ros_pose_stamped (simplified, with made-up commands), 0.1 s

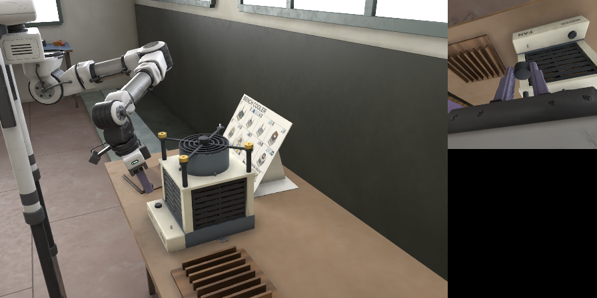R 420 -442 220, 31 0 -95, 2 100 0, 26. Base. Camera 214 -1379 725, 39 83 -40, 90 -43 -2
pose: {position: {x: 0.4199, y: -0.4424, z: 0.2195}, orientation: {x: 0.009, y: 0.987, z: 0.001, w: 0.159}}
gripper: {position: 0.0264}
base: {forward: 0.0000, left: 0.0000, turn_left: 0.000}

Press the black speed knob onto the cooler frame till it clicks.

pose: {position: {x: 0.4315, y: -0.4376, z: 0.1697}, orientation: {x: 0.009, y: 0.987, z: -0.001, w: 0.158}}
gripper: {position: 0.0154}
base: {forward: 0.0000, left: -0.0001, turn_left: 0.000}
